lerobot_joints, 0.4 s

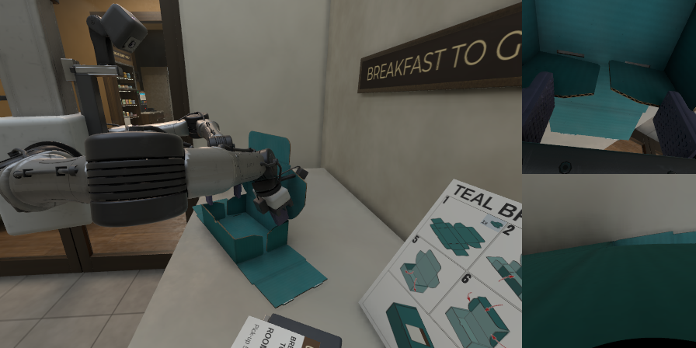R joints 109 54 -116 108 81 -60 44, 564 -276 94, 38 9 -92, 22 -97 0, 0. L joints 97 10 -98 100 96 -83 12, 447 -56 88, 0 0 -100, -98 -22 0, 93. Torso joints 199. Base. Camera 322 -816 408, 31 90 -30, 94 -33 -2
{"right_j1.pos": 108.8, "right_j2.pos": 53.8, "right_j3.pos": -115.6, "right_j4.pos": 108.5, "right_j5.pos": 81.1, "right_j6.pos": -59.7, "right_j7.pos": 44.4, "right_grip.pos": 0, "left_j1.pos": 97.2, "left_j2.pos": 9.7, "left_j3.pos": -97.6, "left_j4.pos": 100.0, "left_j5.pos": 95.7, "left_j6.pos": -82.6, "left_j7.pos": 12.1, "left_grip.pos": 99, "t1.pos": 198.8, "forward.pos": 0.0, "left.pos": 0.0, "turn_left.pos": 0.0}

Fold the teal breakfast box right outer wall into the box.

{"right_j1.pos": 111.0, "right_j2.pos": 55.0, "right_j3.pos": -115.5, "right_j4.pos": 109.8, "right_j5.pos": 83.4, "right_j6.pos": -62.0, "right_j7.pos": 43.5, "right_grip.pos": 43, "left_j1.pos": 96.2, "left_j2.pos": 9.5, "left_j3.pos": -98.4, "left_j4.pos": 100.0, "left_j5.pos": 95.0, "left_j6.pos": -81.8, "left_j7.pos": 12.4, "left_grip.pos": 100, "t1.pos": 198.1, "forward.pos": 0.0, "left.pos": 0.0, "turn_left.pos": 0.0}
